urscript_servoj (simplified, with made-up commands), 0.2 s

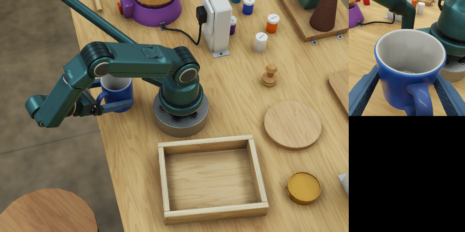R joints 35 53 87 -10 102 -8, 68 -145 88, -81 36 -46, 40 91 1, 78. Camera 692 371 1114, -50 -28 -82, -48 87 -1
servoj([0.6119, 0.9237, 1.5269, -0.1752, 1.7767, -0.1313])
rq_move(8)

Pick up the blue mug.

servoj([0.6117, 0.9202, 1.5246, -0.1757, 1.7853, -0.1319])
rq_move(40)
